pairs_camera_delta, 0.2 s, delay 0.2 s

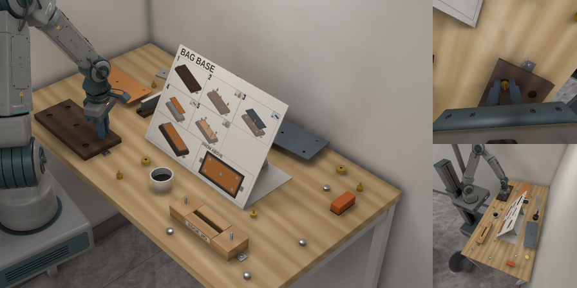R -332 -34 1943, 1 79 61, -30 59 -75, 16. Base. Camera 1202, 0 -79 -62

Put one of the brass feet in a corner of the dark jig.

position x=+0 y=+0 z=+0 grip=+11 | base forward=+0 left=+0 turn_left=+0.0
